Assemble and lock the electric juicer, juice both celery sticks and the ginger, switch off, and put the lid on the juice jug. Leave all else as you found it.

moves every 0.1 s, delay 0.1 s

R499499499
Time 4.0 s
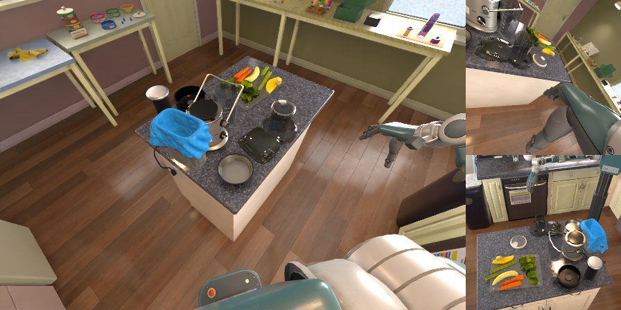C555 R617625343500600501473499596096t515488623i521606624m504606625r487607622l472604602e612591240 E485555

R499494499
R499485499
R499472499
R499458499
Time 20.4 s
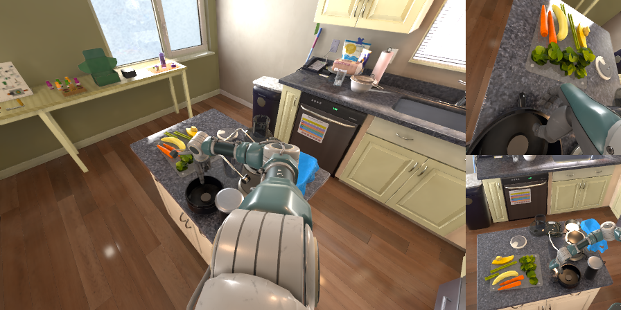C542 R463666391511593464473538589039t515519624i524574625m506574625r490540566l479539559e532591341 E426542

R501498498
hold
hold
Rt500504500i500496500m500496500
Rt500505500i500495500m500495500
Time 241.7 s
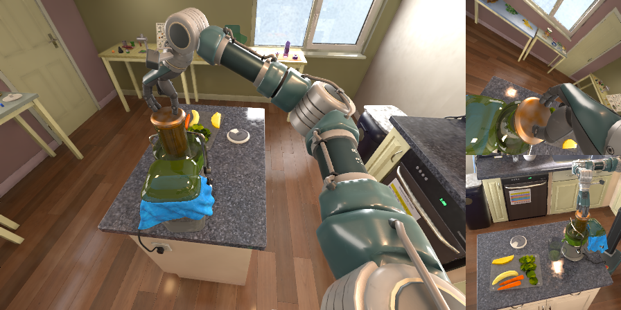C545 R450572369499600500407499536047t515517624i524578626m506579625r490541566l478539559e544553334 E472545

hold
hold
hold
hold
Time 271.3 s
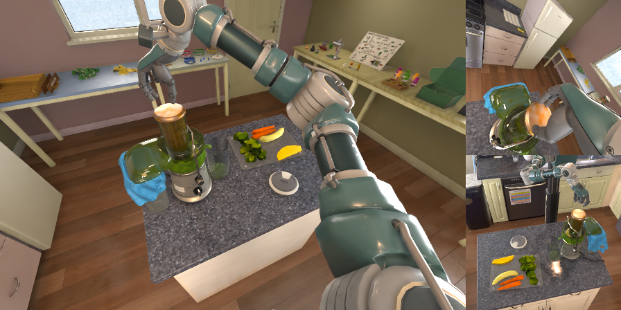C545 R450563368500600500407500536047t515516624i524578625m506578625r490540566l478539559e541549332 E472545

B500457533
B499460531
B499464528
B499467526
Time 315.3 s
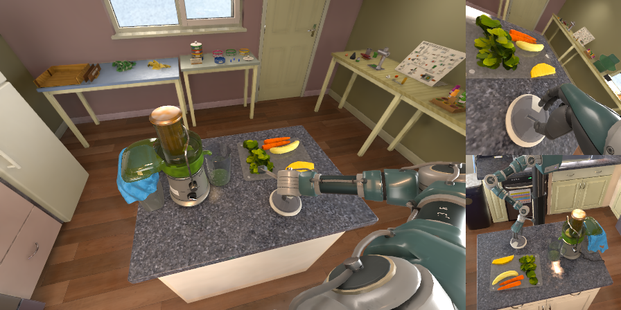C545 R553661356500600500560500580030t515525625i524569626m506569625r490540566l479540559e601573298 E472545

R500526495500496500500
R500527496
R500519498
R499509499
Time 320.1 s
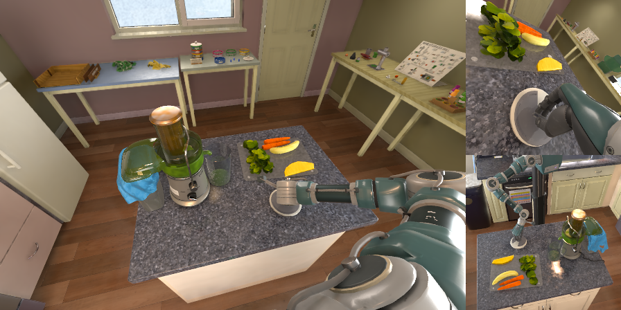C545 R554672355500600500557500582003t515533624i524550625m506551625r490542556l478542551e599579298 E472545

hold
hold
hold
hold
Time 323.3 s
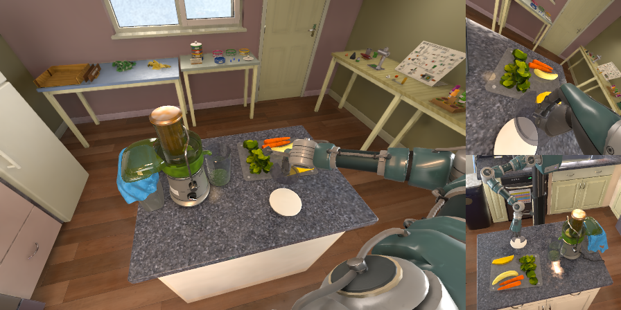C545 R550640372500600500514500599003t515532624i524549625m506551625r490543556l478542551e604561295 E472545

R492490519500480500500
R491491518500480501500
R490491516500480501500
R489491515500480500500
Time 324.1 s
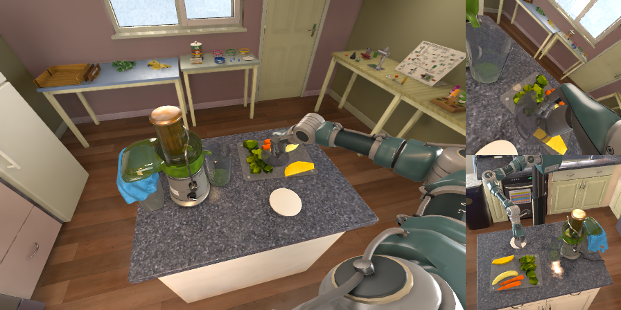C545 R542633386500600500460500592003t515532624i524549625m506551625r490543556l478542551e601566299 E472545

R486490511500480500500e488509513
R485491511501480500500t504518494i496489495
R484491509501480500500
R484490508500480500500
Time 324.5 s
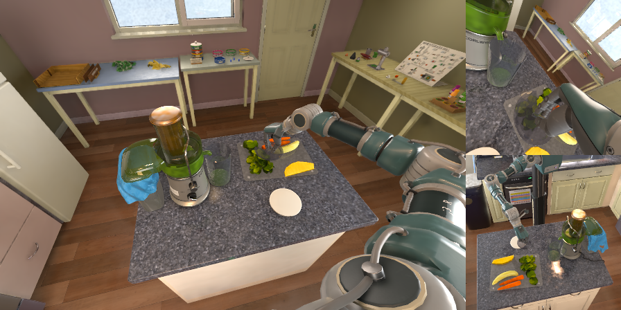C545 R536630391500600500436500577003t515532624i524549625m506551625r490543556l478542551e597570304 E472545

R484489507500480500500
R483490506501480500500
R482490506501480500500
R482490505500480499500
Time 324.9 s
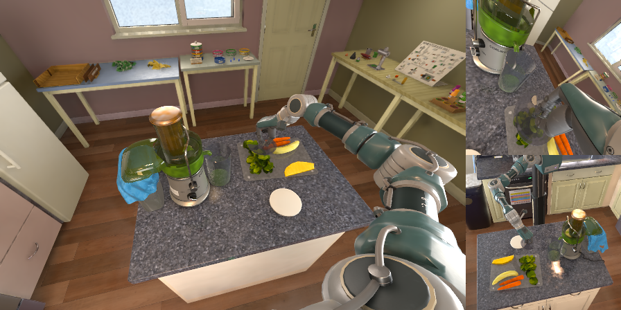C545 R529626395499600500417499555003t515532624i524549625m506551625r490543556l478542551e589575310 E472545

R481489504500480499500
R480489503500480500500
R480490501500480500500
R480491500500480500500
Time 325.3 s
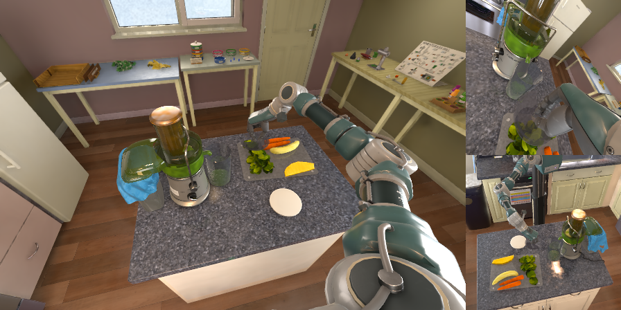C545 R521622397500600500403500525003t515532624i524549625m506551625r490543556l478542551e576578319 E472545

R479493500501480500500
R478496499501480500500
R477498498500481499500
R476499497500481499500
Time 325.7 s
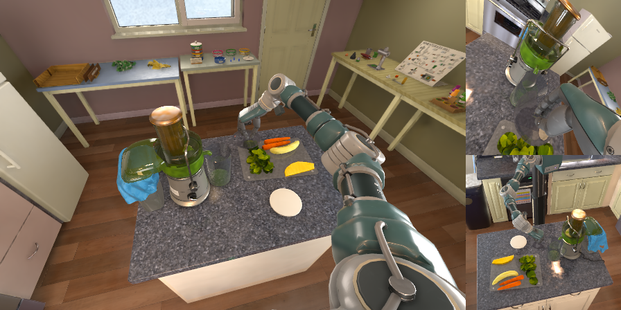C545 R511620397500600500400500496003t515532624i524549625m506551625r490543556l478542551e563578325 E472545

R476499496500480500500
R476499495500480500500
R475499495500481500500
R476501494500482499500
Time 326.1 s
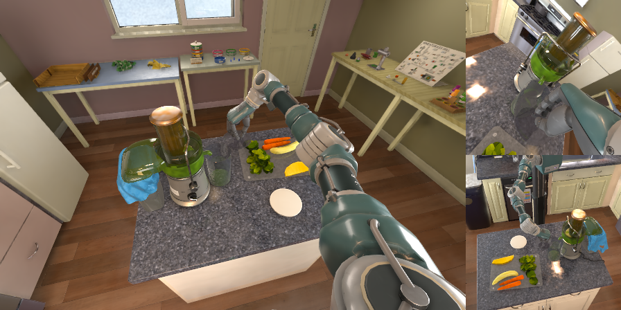C545 R503621397499600500404500471003t515532624i524549625m506551625r490543556l478542551e552576329 E472545

R482507494500487499500
R490514495500493500500
R498517496500497500500
R500515497
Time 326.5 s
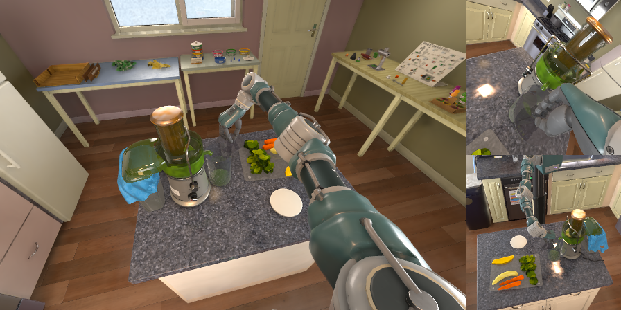C545 R497625396500600500410500456003t515532624i524549625m506551625r490543556l478542551e539573332 E472545

R500509497
hold
hold
hold
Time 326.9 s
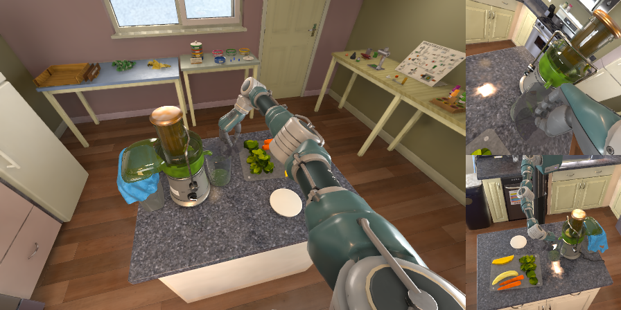C545 R496629396500600499411500455003t515532624i524549625m506551625r490543556l478542551e536574332 E472545

hold
hold
hold
R500498495
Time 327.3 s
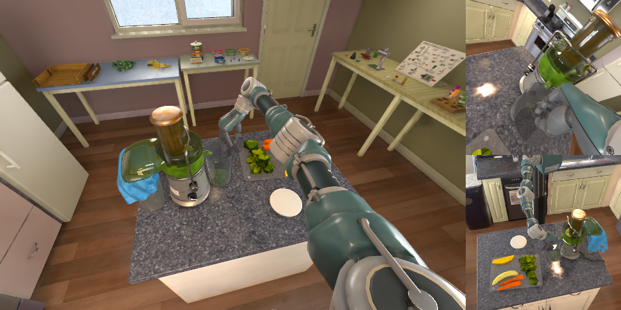C545 R496629396500600500411500455003t515532624i524549625m506551625r490543556l478542551e536574332 E472545

R500498494
R500498494
hold
hold
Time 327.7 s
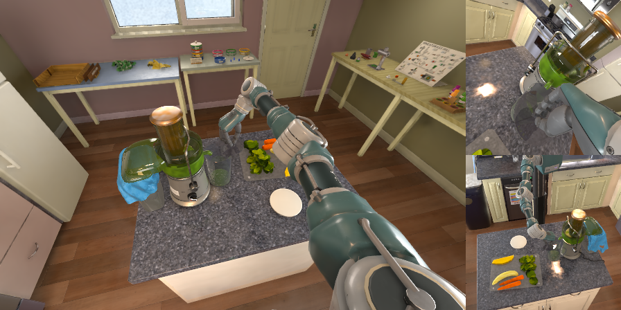C545 R496628395500600500411500455003t515532624i524549625m506551625r490543556l478542551e538575331 E472545

hold
hold
hold
hold
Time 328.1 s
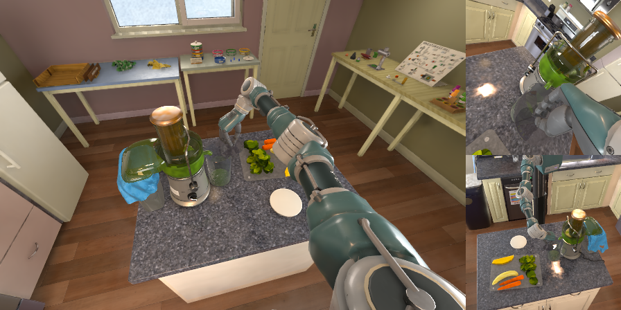C545 R496628395500600500411500455003t515532624i524549625m506551625r490543556l478542551e538575331 E472545

hold
hold
hold
hold
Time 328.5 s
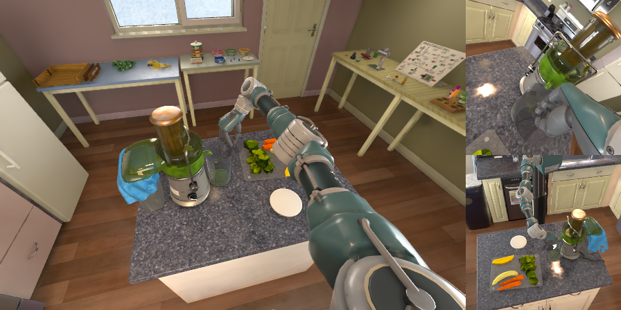C545 R496628395500600500411500455003t515532624i524549625m506551625r490543556l478542551e538575331 E472545

hold
Rt505519493m500495497
hold
hold
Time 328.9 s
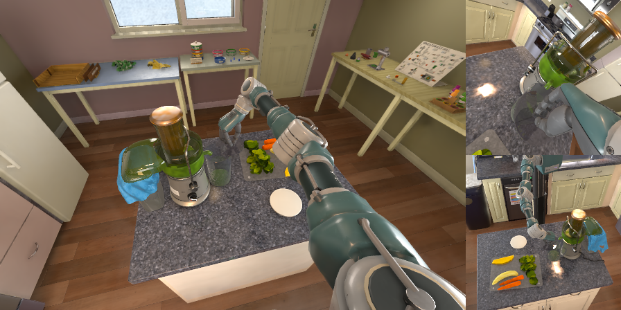C545 R496628395500600500411500455003t516533624i524549625m507552625r490543556l478542551e538575331 E472545

hold
hold
hold
hold
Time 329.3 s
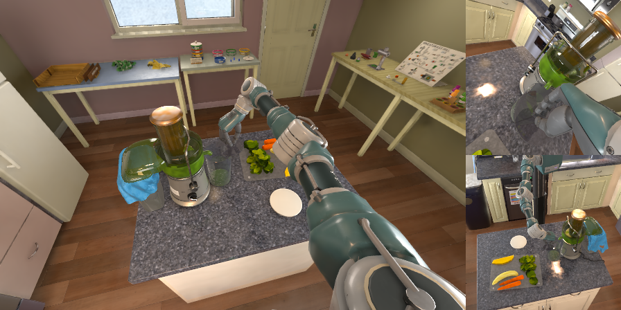C545 R496628395500600500411500455003t516533624i524550625m507552625r490543556l478542551e538575331 E472545

hold
hold
hold
hold
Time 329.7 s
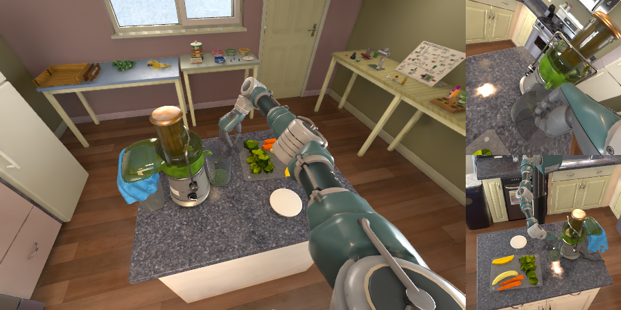C545 R496628395500600500411500455003t516533624i524550625m507552625r490543556l478542551e538575331 E472545

hold
hold
hold
hold
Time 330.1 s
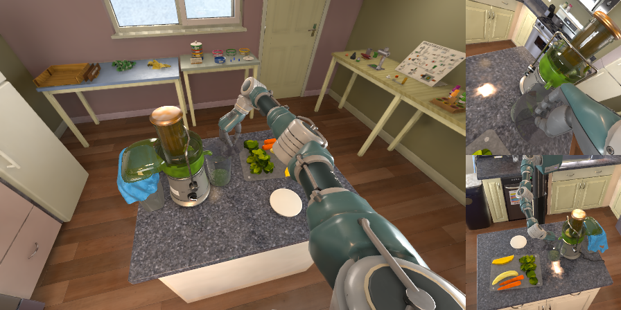C545 R496628395500600500411500455003t516533624i524550625m507552625r490543556l478542551e538575331 E472545

hold
hold
hold
hold
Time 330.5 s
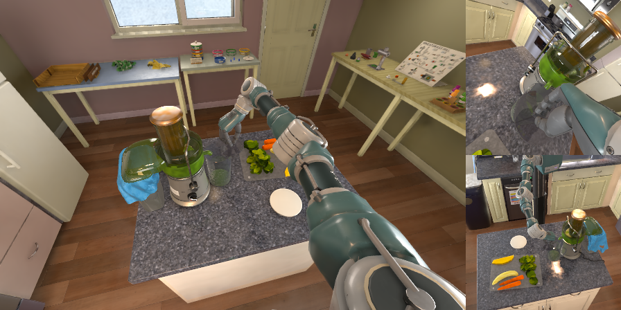C545 R496628395500600500411500455003t516533624i524550625m507552625r490543556l478542551e538575331 E472545

hold
hold
hold
hold
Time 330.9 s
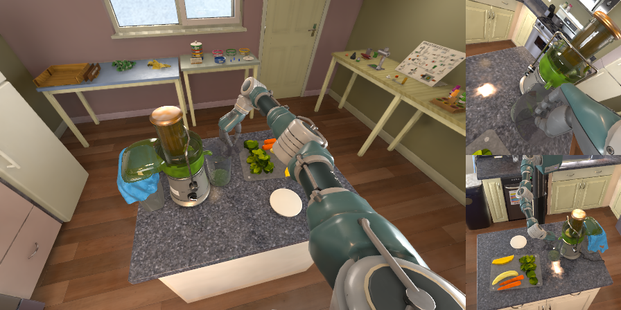C545 R496628395500600500411500455003t516533624i524550625m507552625r490543556l478542551e538575331 E472545

hold
hold
hold
hold
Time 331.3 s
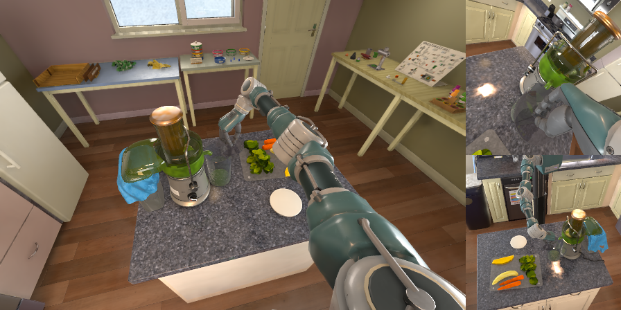C545 R496628395500600500411500455003t516533624i524550625m507552625r490543556l478542551e538575331 E472545

hold
hold
hold
hold
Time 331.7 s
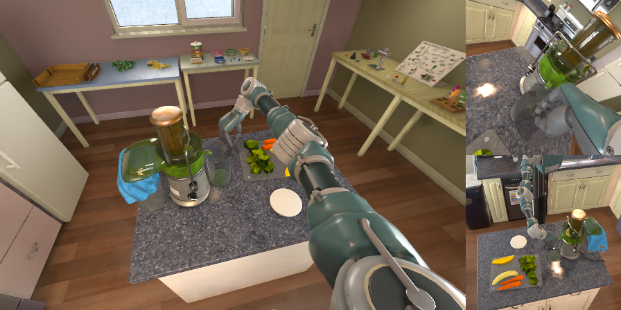C545 R496628395500600500411500455003t516533624i524550625m507552625r490543556l478542551e538575331 E472545

hold
hold
hold
hold
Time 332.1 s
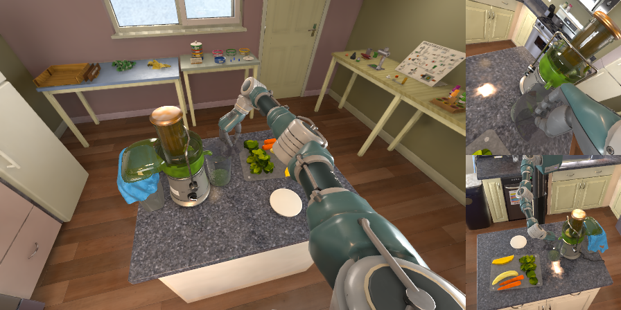C545 R496628395500600500411500455003t516533624i524550625m507552625r490543556l478542551e538575331 E472545

hold
hold
hold
hold
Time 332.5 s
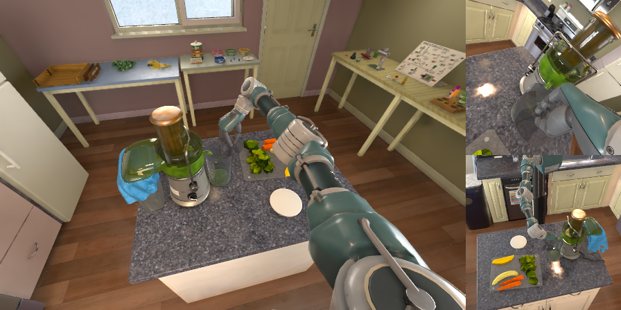C545 R496628395500600500411500455003t516533624i524550625m507552625r490543556l478542551e538575331 E472545

hold
hold
hold
hold
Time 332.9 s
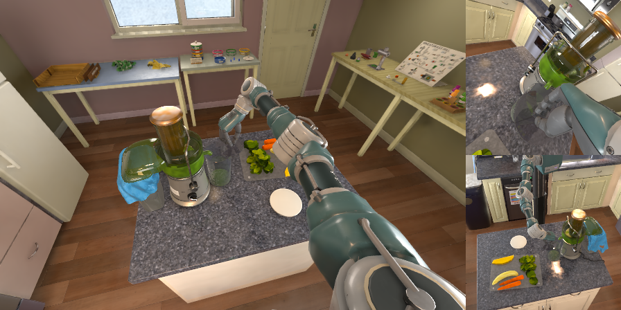C545 R496628395500600500411500455003t516533624i524550625m507552625r490543556l478542551e538575331 E472545

hold
hold
hold
hold
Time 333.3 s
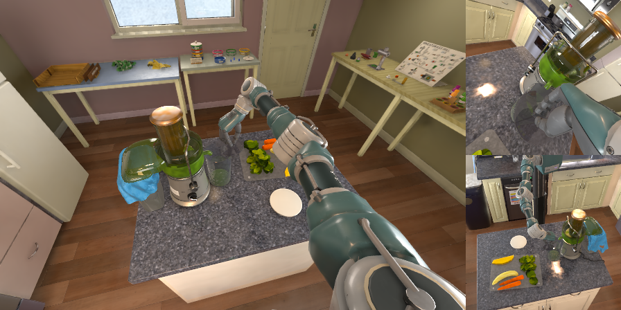C545 R496628395500600500411500455003t516533624i524550625m507552625r490543556l478542551e538575331 E472545

hold
hold
hold
hold
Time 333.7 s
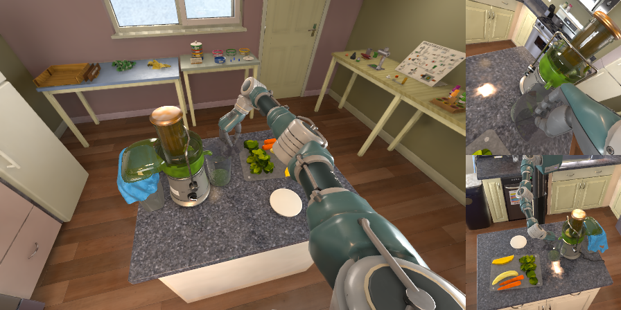C545 R496628395500600500411500455003t516533624i524550625m507552625r490543556l478542551e538575331 E472545

hold
hold
hold
hold
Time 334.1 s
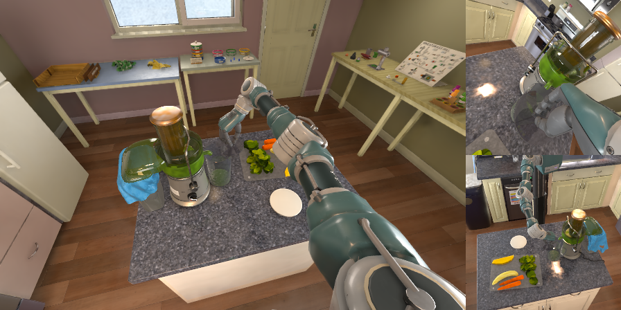C545 R496628395500600500411500455003t516533624i524550625m507552625r490543556l478542551e538575331 E472545

hold
hold
Rt505518494
hold
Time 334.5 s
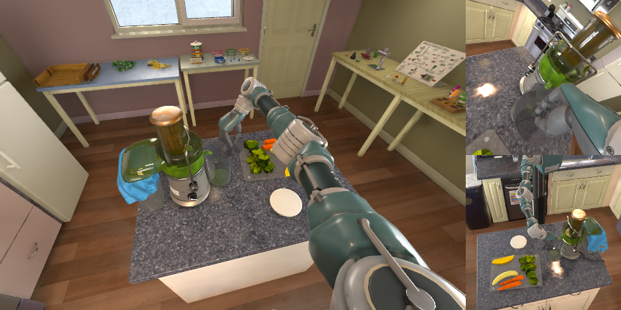C545 R496628395500600500411500455003t516533624i524550625m507552625r490543556l478542551e538575331 E472545

hold
hold
hold
hold
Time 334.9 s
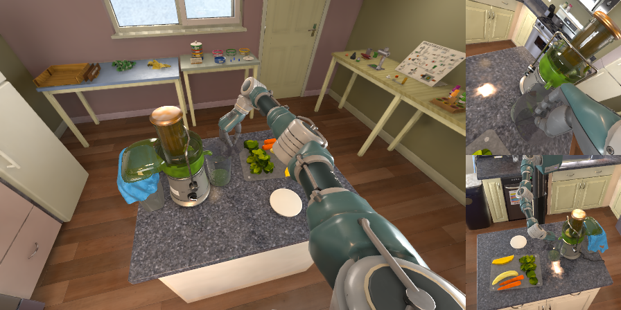C545 R496628395500600500411500455003t516533624i524550625m507552625r490543556l478542551e538575331 E472545

hold
hold
hold
hold
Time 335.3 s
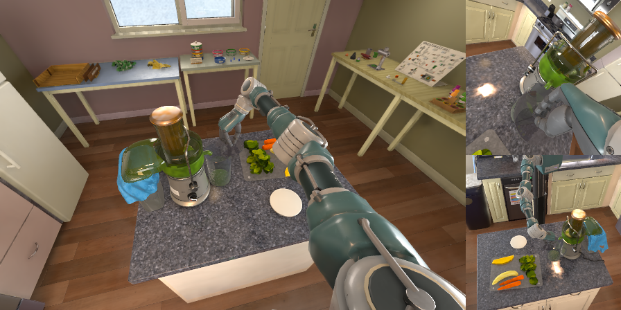C545 R496628395500600500411500455003t516533624i524550625m507552625r490543556l478542551e538575331 E472545

hold
hold
hold
hold
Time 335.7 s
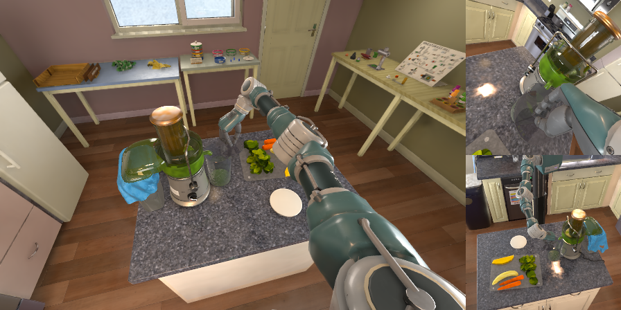C545 R496628395500600500411500455003t516533624i524550625m507552625r490543556l478542551e538575331 E472545

hold
hold
hold
hold
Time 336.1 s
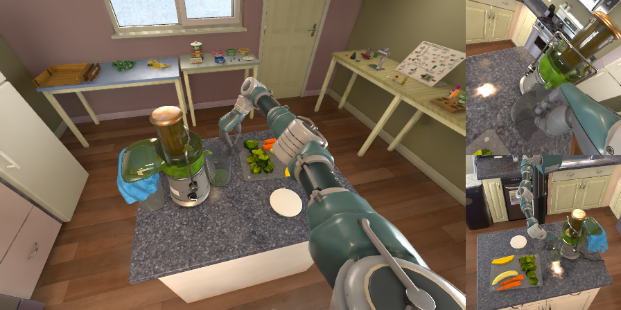C545 R496628395500600500411500455003t516533624i524550625m507552625r490543556l478542551e538575331 E472545

hold
hold
hold
hold
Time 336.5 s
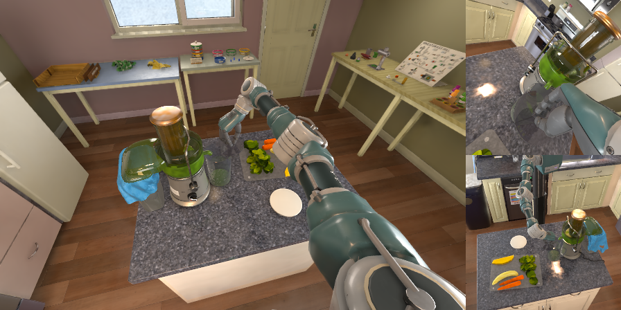C545 R496628395500600500411500455003t516533624i524550625m507552625r490543556l478542551e538575331 E472545

hold
hold
hold
hold
